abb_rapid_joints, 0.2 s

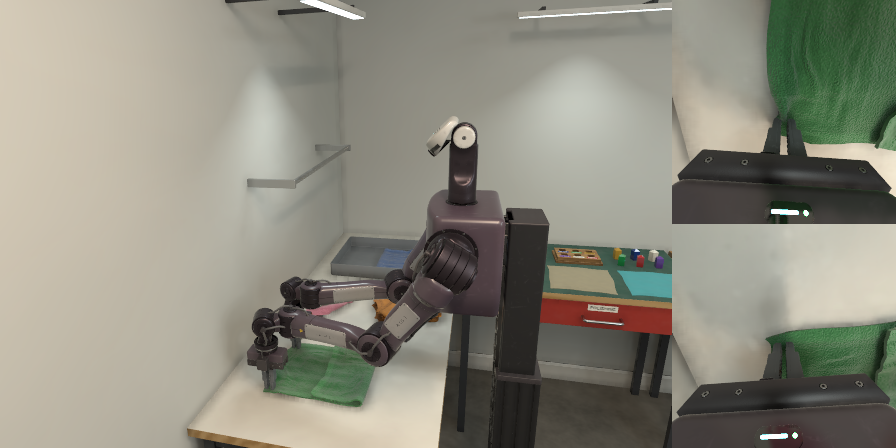R joints 30 -8 -16 62 38 -92 -109, 580 -118 816, 0 0 -100, -100 1 0, 6. L joints 31 -9 -16 60 35 -91 -108, 586 109 816, 0 0 -100, -100 1 0, 8. Torso joints 780. Base. Camera 52 1254 1713, 25 -92 -31, -97 -25 -4
T_ROB_R: MoveAbsJ [29.7,-7.7,-15.9,61.5,37.5,-92.2,-109.3], vmax, fine, tool0;
T_ROB_R: g_MoveTo 5.6;
T_ROB_L: MoveAbsJ [30.9,-8.7,-15.5,59.5,34.8,-91.4,-107.6], vmax, fine, tool0;
T_ROB_L: g_MoveTo 8.0;
Set_torso [780.1];
Set_base [0.0,0.0,0.0];

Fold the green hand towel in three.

T_ROB_R: MoveAbsJ [29.3,-7.7,-15.9,61.5,37.5,-92.2,-109.4], vmax, fine, tool0;
T_ROB_R: g_MoveTo 7.2;
T_ROB_L: MoveAbsJ [30.2,-8.5,-15.7,60.1,35.0,-91.4,-107.7], vmax, fine, tool0;
T_ROB_L: g_MoveTo 7.5;
Set_base [-0.3,0.0,0.0];
